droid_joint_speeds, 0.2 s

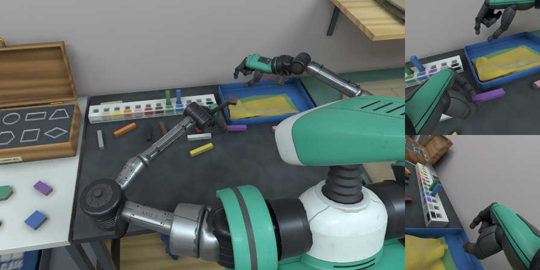R joints 104 29 -73 78 86 -37 -5, 724 29 904, 31 36 -88, 56 68 48, 17, tips 15 24 124, 15 69 126, 6 43 74, -10 40 66, -21 39 59. L joints 97 68 -72 123 70 -54 69, 563 124 840, 1 -49 -87, -100 0 -1, 2, tips 15 -36 124, 16 -60 125, 7 -45 64, -10 -42 57, -22 -41 52. Torso joints 91. Base. Camera -183 343 1593, 69 -13 -72, -18 -98 1

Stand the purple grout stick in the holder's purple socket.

[0.00, 0.00, 0.00, 0.00, 0.00, 0.00, 0.00, 0.82, 0.000, 0.000, 0.000, 0.000, 0.000, 0.000, 0.000, 0.000, 0.000, 0.000, 0.000, 0.000, 0.000, 0.000, 0.000, 0.10, -0.01, 0.06, -0.06, 0.10, -0.04, -0.41, 1.00, 0.000, 0.000, 0.000, 0.000, 0.000, 0.000, 0.000, 0.000, 0.000, 0.000, 0.000, 0.000, 0.000, 0.000, 0.000, 0.000, 0.000, 0.000, 0.00]
